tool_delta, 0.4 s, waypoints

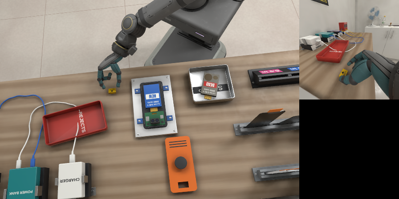R -174 758 341, 7 68 -73, -99 0 -10, 24, tips 13 14 104, 13 64 105, 5 36 62. Camera 1588, -5 94 35, 100 5 0

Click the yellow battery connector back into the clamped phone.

R493500519500500501501t500500500i500499500m500500499
